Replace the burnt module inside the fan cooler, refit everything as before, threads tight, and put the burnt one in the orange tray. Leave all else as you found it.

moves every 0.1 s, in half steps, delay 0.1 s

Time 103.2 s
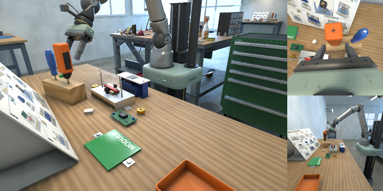C525 R428538422468581451417501555066e500447507

R550504510510474494500
R561522483520456491500
R572532465528438491500
R580538458534428494500
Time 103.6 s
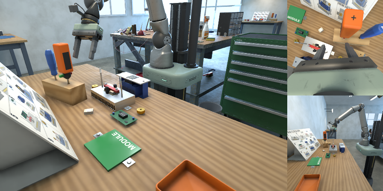C525 R440541422485588454405500531066e502446510

R584538458536426498500
R584540456536424502500
R580540458536424508500
R572536461532428511500
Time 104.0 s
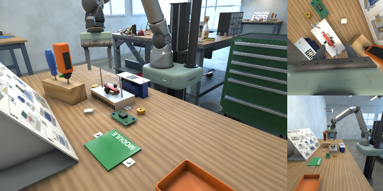C525 R459549412506598479404500473066e494452499

R564534465527436513500
R545542474519452513500
R529550481512470509500
R512550493504486504500
